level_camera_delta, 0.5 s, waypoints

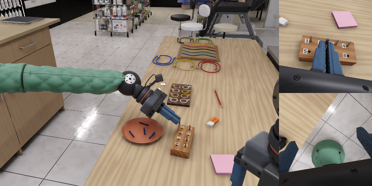R 198 340 223, 0 100 0, 58 0 -81, 110. L 119 465 655, 79 51 -36, -41 0 -91, 4. Camera 547, -1 48 88, 100 2 0

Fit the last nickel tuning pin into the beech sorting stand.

R500500500500500500500 L512502494500500500496
